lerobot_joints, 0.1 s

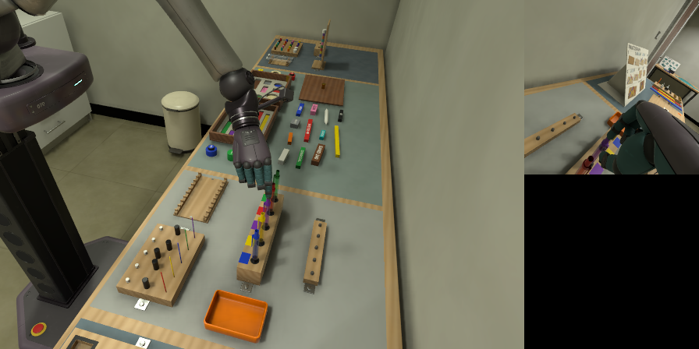R joints -20 58 -10 87 109 -43 -34, 653 -10 154, 27 -14 -95, 35 -91 23, 10, tips 15 30 125, 15 65 126, 6 44 74, -10 40 66, -21 39 60. Torso joints 824. Base. Camera 752 -545 649, -16 75 -64, 97 25 5
{"j1.pos": -20.2, "j2.pos": 58.1, "j3.pos": -10.0, "j4.pos": 86.9, "j5.pos": 109.2, "j6.pos": -42.8, "j7.pos": -34.5, "grip.pos": 10, "thumb_x.pos": 14.8, "thumb_y.pos": 29.8, "thumb_z.pos": 124.7, "index_x.pos": 15.2, "index_y.pos": 65.2, "index_z.pos": 126.2, "middle_x.pos": 6.2, "middle_y.pos": 43.8, "middle_z.pos": 74.3, "ring_x.pos": -9.7, "ring_y.pos": 40.1, "ring_z.pos": 65.8, "little_x.pos": -21.4, "little_y.pos": 39.0, "little_z.pos": 59.7, "t1.pos": 823.5, "forward.pos": 0.0, "left.pos": 0.0, "turn_left.pos": 0.0}

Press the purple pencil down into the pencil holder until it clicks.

{"j1.pos": -18.9, "j2.pos": 57.5, "j3.pos": -8.8, "j4.pos": 87.3, "j5.pos": 110.4, "j6.pos": -41.8, "j7.pos": -36.4, "grip.pos": 7, "thumb_x.pos": 14.7, "thumb_y.pos": 29.9, "thumb_z.pos": 124.7, "index_x.pos": 15.2, "index_y.pos": 59.5, "index_z.pos": 125.1, "middle_x.pos": 6.1, "middle_y.pos": 43.9, "middle_z.pos": 74.3, "ring_x.pos": -9.7, "ring_y.pos": 40.1, "ring_z.pos": 66.0, "little_x.pos": -21.1, "little_y.pos": 39.1, "little_z.pos": 59.1, "t1.pos": 822.3, "forward.pos": 0.0, "left.pos": -0.1, "turn_left.pos": 0.0}
